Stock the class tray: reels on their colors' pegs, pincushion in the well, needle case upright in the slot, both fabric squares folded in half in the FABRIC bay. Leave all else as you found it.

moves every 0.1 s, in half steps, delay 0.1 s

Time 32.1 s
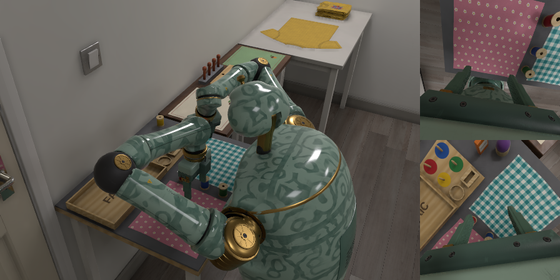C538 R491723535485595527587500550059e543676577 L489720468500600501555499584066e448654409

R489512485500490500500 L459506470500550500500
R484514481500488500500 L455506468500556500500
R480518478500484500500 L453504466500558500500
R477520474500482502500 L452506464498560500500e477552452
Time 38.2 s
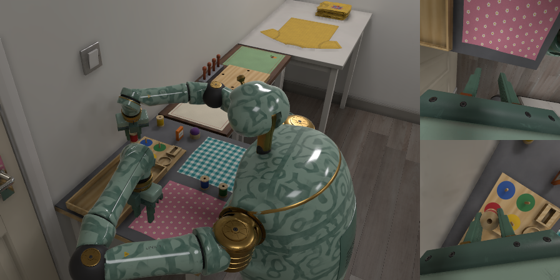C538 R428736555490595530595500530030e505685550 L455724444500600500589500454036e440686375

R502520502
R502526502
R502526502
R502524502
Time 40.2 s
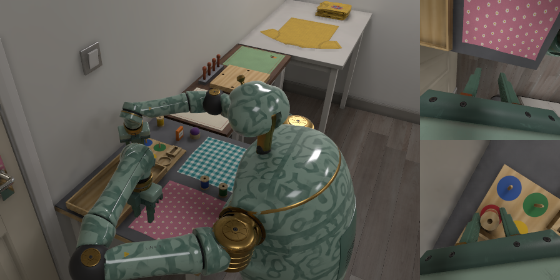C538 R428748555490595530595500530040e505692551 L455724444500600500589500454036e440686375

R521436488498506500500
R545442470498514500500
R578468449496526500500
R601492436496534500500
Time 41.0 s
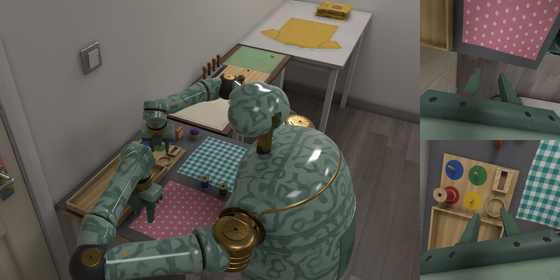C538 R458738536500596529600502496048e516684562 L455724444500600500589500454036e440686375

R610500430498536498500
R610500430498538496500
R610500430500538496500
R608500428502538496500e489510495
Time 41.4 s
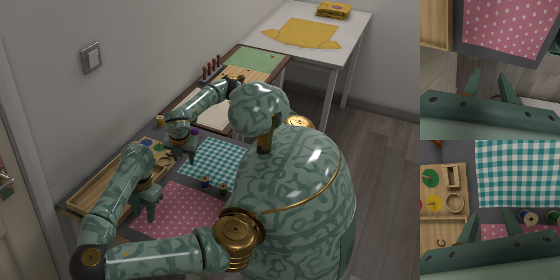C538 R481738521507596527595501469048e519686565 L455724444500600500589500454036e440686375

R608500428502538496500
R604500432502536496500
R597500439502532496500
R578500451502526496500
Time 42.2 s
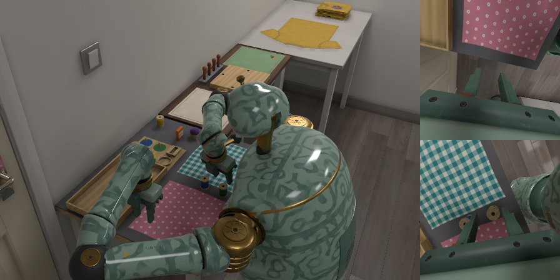C538 R513738500519595524577501436048e510697558 L455724444500600500589500454036e439686375

hold
hold
R502508500
R502518498
R502530498
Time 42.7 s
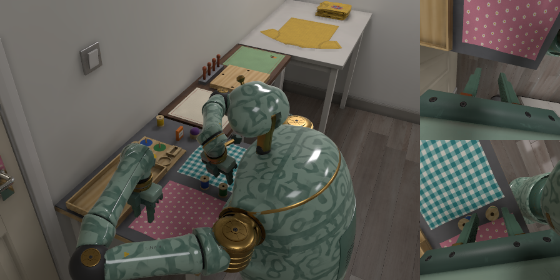C538 R513739500519595524577501436048e511698558 L455724444500600500589500454036e439686375

R502540498
R502542500
R502538500
R502530500
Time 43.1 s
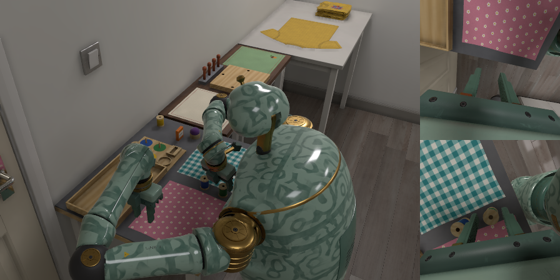C538 R513747500520595524577500436048e511703558 L455724444500600500589500454036e439686375

R502522498
R500510498
R500502500500500500460
R500500500500500500460
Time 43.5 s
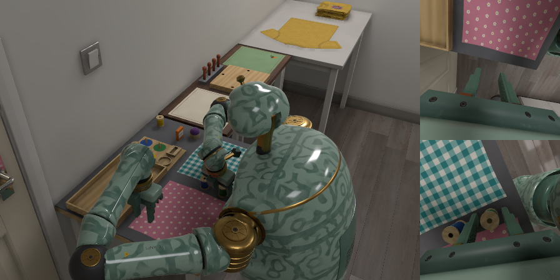C538 R513752500519595524577500436048e512706558 L455724444500600500589500454036e439686375

R502498500500500500463
hold
hold
R500486500
R500470500
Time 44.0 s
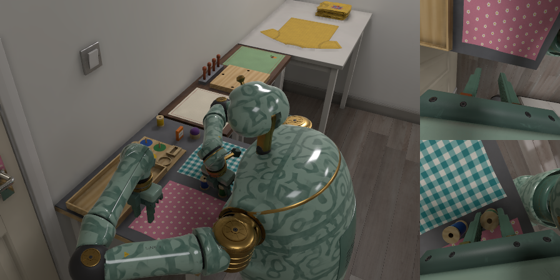C538 R513752500520595524577500436030e512706558 L455724444500600500589500454036e439686375

R500446500
R496430504500496500500
R473436529498482500500
R447456553494468501500
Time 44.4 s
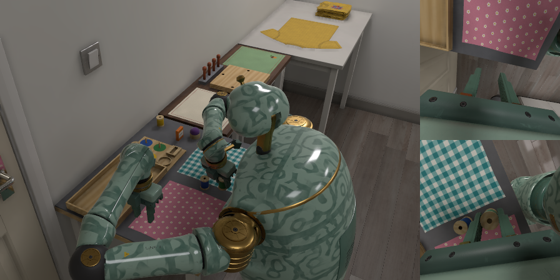C538 R513741500519595524578500437030e511699558 L455724444500600500589500454036e439686375

R430478573492456503500
R421492582494448505500
R415498584496446504500
R413500584496446504500
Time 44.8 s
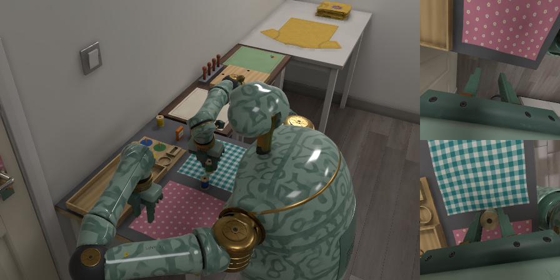C538 R498735515511597524593498464030e522686568 L455724444500600500589500454036e439686375

R414500586499444506500
R414500586501444506500
R414500586502444504500
R414500586504444504500
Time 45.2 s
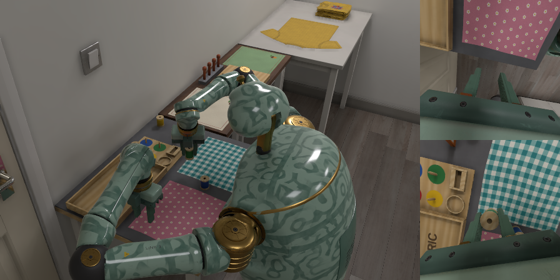C538 R477735535498597524600500509030e531681573 L455724444500600500589500454036e439686375

R416500586507444505500
R417498584507446505500
R423498577509450505500
R432500567509456505500
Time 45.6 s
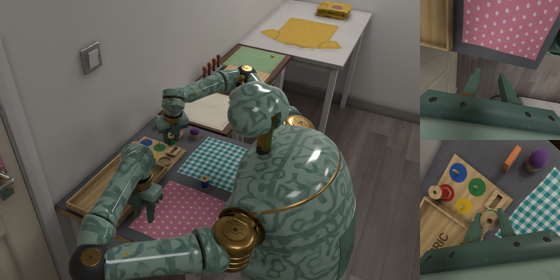C538 R461735551488596523590501544030e532681573 L455724444500600500589500454036e439686375

R450500549506468503500
R469500529504482504500
R485502513504492502500
hold
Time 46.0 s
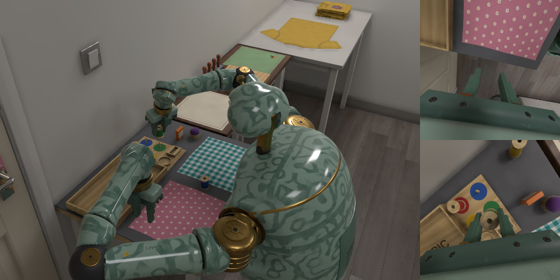C538 R450735563479595524577501564030e530683572 L455724444500600500589500454036e439686375

hold
hold
R502510500
R504520500
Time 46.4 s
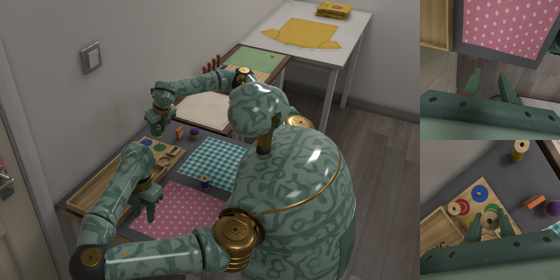C538 R449736563479595524576500565030e530683572 L455724444500600500589500454036e439686375

R504526500
R502528498
R502526498
R502522500
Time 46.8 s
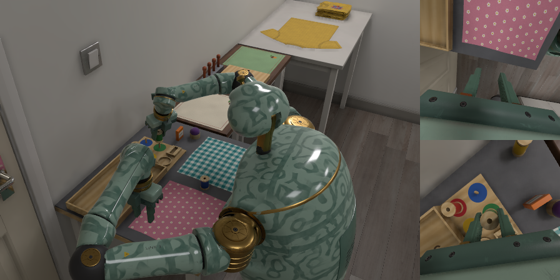C538 R450742563480595524576500565030e530685573 L455724444500600500589500454036e439686375

R500526500
R500528500
R502526500
R502522500
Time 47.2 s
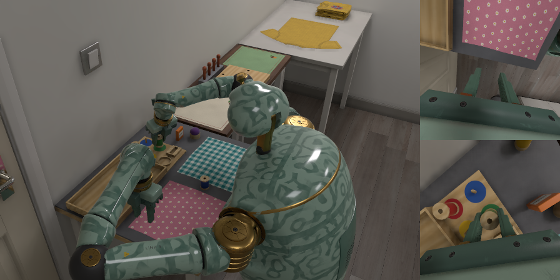C538 R450748563480595524576500565030e529689573 L455724444500600500589500454036e439686375

hold
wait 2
R502500500
R500502500498500500510
R500502500500500500509
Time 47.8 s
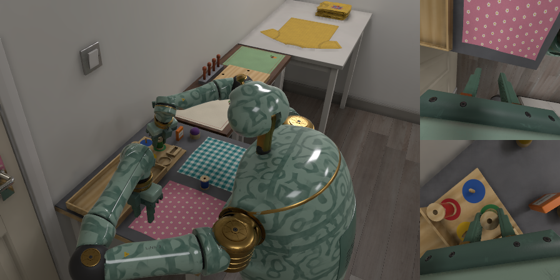C538 R450750563479595524576500565030e529690573 L455724444500600500589500454036e439686375

hold
hold
R502496498
R502484498
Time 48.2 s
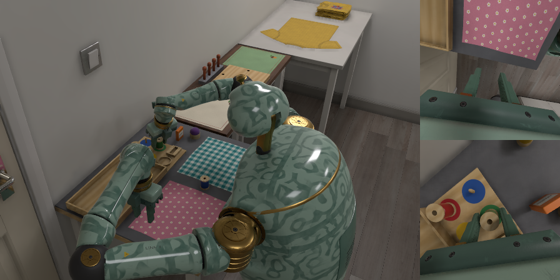C538 R450750563479595524576500565039e529691573 L455724444500600500589500454036e439686375

R504468498
R509446491
R520434478498504500500
R545454448498512500500
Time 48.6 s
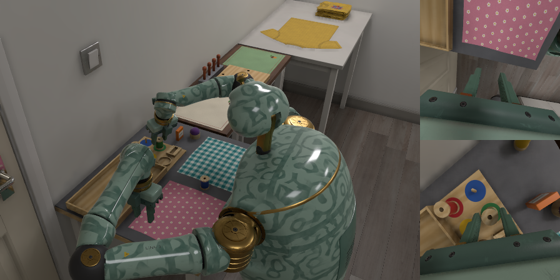C538 R451742561479595524577500564039e531685573 L455724444500600500589500454036e439686375

R567480421500518500500
R578496408500520498500
R580498406500520498509
R582500406500520498500
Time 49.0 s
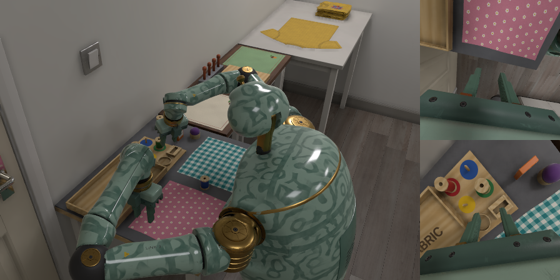C538 R463738547482595526583501556039e533683574 L455724444500600500589500454036e439686375

R582500406498520498500
R582500406498520498500
R580502406500520498500
R576502413500520498500
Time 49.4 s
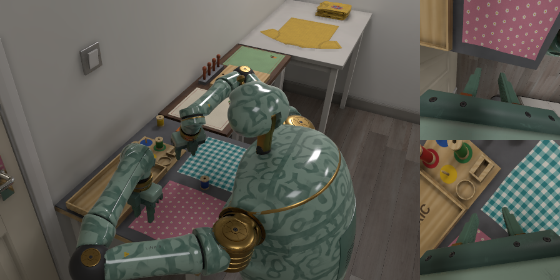C538 R480737527486595528590501543048e529681572 L455724444500600500589500454036e439686375

R565500424500516500500
R549500443500512500500
R531502463500508498500
R514502483
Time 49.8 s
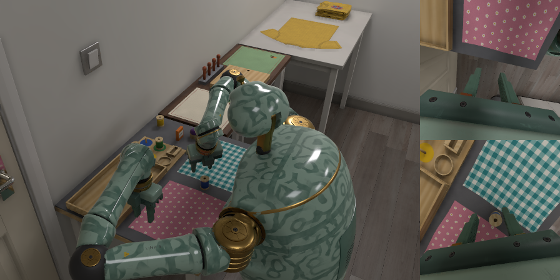C538 R494738512489595531595501532048e519682565 L455724444500600500589500454036e439686375

hold
hold
hold
R502508498
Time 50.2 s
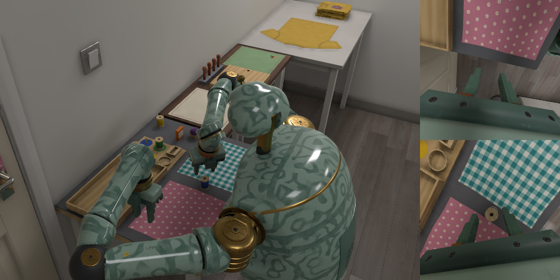C538 R496738510490595530595500530048e517682563 L455724444500600500589500454036e439686375

R502518498
R502530500
R500540500
R500542500
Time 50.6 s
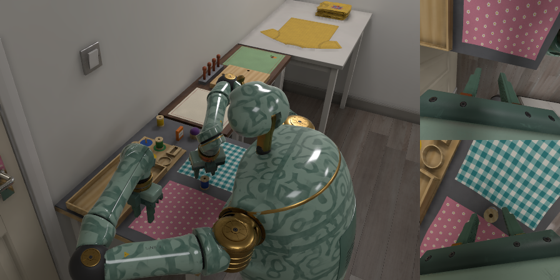C538 R496743510490595530595500530048e517685563 L455724444500600500589500454036e439686375

R502538500
R502530498
R502522498
R500510500
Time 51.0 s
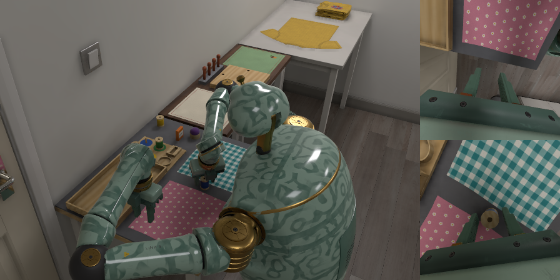C538 R496751509490595530595500530048e516690563 L455724444500600500589500454036e439686375

R500502500498500500460
R502500500498500500460
R502500500500500500463
hold
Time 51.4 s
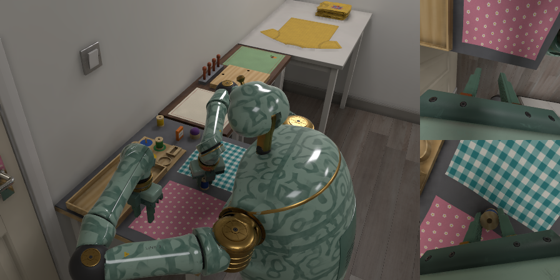C538 R496752509490595530595500530031e516691563 L455724444500600500589500454036e439686375

R502498500
R502484500
R500466500
R496438502
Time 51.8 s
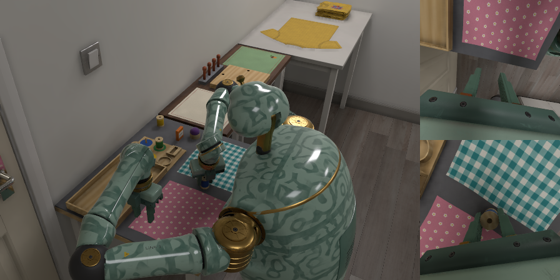C538 R496748509490595530595500530031e516689564 L455724444500600500589500454036e439686375

R489420511500496500500
R463438538500486500500
R436466566498474498500
R415486584498468498500
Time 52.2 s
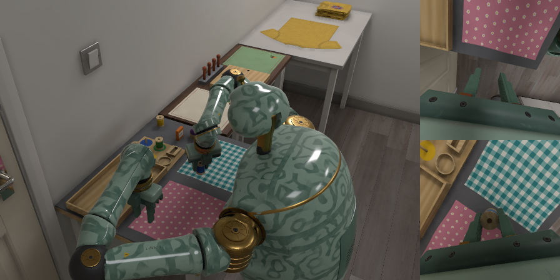C538 R490736515489595529593500537031e521681566 L455724444500600500589500454036e439686375

R408496591498466500500
R408500591500464502500
R410500593500464502500
R408500593500466504500
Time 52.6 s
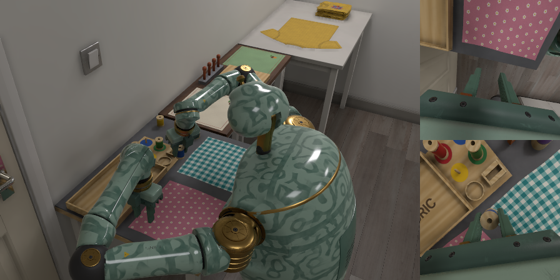C538 R468735537483596522578500562031e531681573 L455724444500600500589500454036e439686375

R408500593500466504500
R408500591502464504500
R408500591502464504500
R414500586504466504500
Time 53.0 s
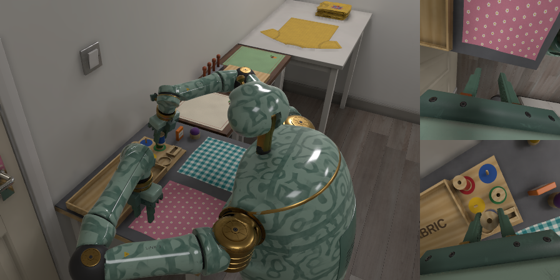C538 R451735554477596518562501578031e531683573 L455724444500600500589500454036e439686375

R425500577504470504500
R445500555502480504500
R465500533502488504500
R483500516502494504500
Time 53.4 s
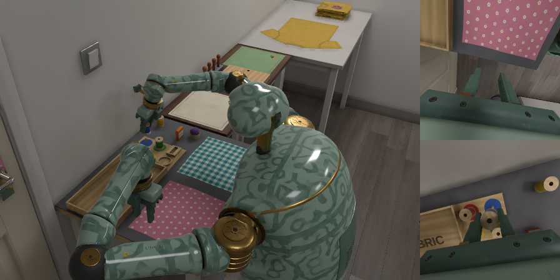C538 R436735569472595514546500589031e523685569 L455724444500600500589500454036e439686375

hold
hold
hold
R502510500
R502522500
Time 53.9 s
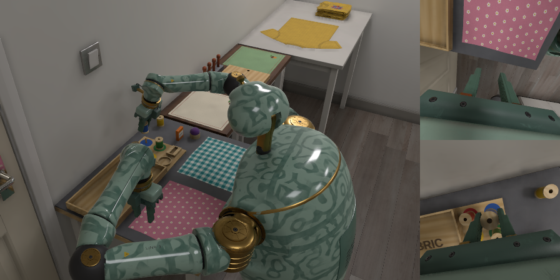C538 R435735569471595514545500589031e523686569 L455724444500600500589500454036e439686375

R502528500
R502526500
R502524500
R500522500
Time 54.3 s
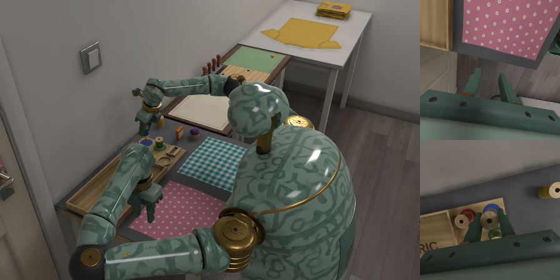C538 R435741570471595514545500589031e523689569 L455724444500600500589500454036e439686375

R502526500
R502528500
R500526500
R500522498
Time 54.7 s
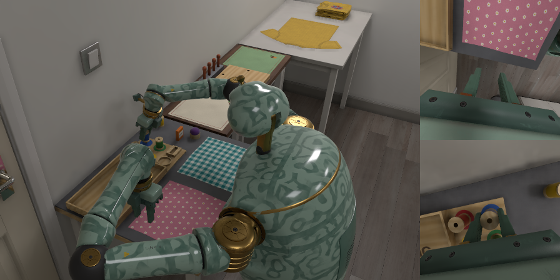C538 R435747570471595514545500589031e523692569 L455724444500600500589500454036e439686375

R502512498
hold
R502502500
hold
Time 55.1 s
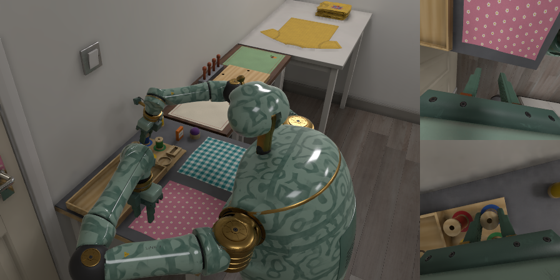C538 R435749569471595514545500589031e523693569 L455724444500600500589500454036e439686375

R502502500500500498510
R502502500500500498508
hold
R500498500
R500496500
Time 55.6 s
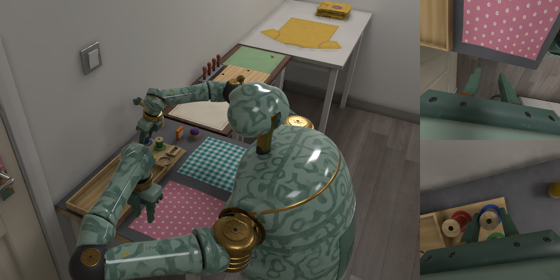C538 R435750570472595514545500589039e523693569 L455724444500600500589500454036e439686375

R500486500
R502474500
R504452504500502500500
R507440515500508500500
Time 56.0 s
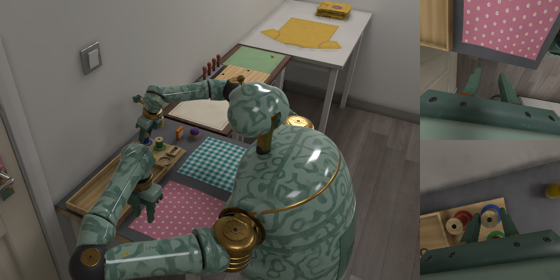C538 R435746570472595514545500589039e523692569 L455724444500600500589500454036e439686375

R514452547500524500500
R525474580498540498500
R531490600498548498500
R534496601500550500509
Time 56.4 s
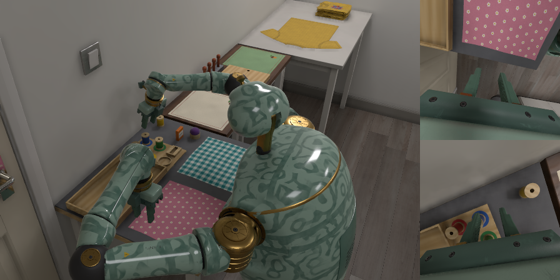C538 R439738582476595519563501578039e524687570 L455724444500600500589500454036e439686375

R531498592502548500500
R527498576502540500500
R519500552502528502500
R511500533502518502500
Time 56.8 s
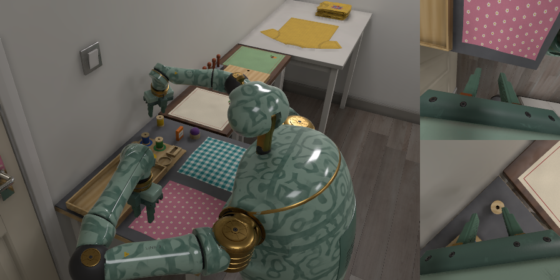C538 R445738602483595526586501552048e525687570 L455724444500600500589500454036e439686375

R505498516502508500500
hold
hold
hold
hold
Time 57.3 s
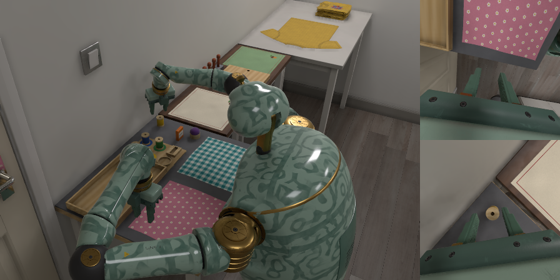C538 R446738604484595527587500548048e525687570 L455724444500600500589500454036e439686375

R502508500
R502518502
R502532502
R502538502
R502540502
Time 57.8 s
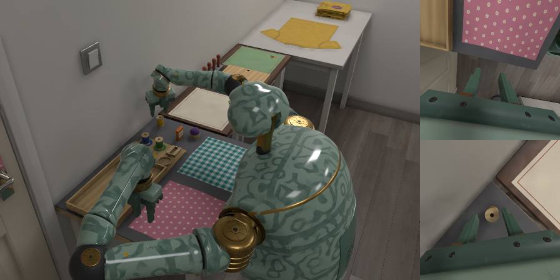C538 R446743604484595527587500549048e525691570 L455724444500600500589500454036e439686375

R502538500
R502530500
R502522500
hold
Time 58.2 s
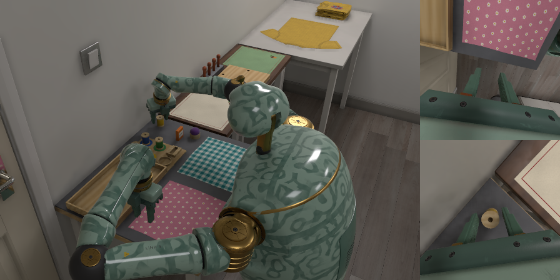C538 R446750604484595527587500549048e525694570 L455724444500600500589500454036e439686375

R500502498500500500460
R500498498500500500460
R502498500500500500460
hold
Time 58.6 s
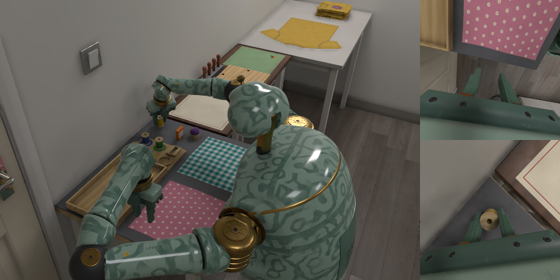C538 R446752604485595527587500549031e525694570 L455724444500600500589500454036e439686375

R502496500
R500484498
R500464498
R500438496
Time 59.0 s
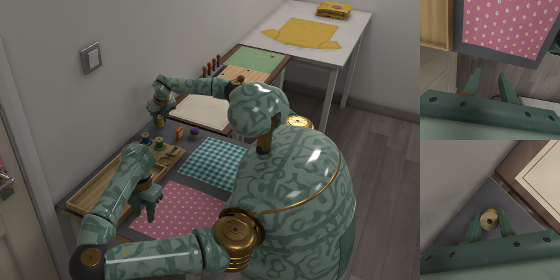C538 R446750604485595527587500549031e525694570 L455724444500600500589500454036e439686375

R501420486500502500500
R499436446500506500500
R495464406500510500500
R493486382500512500500
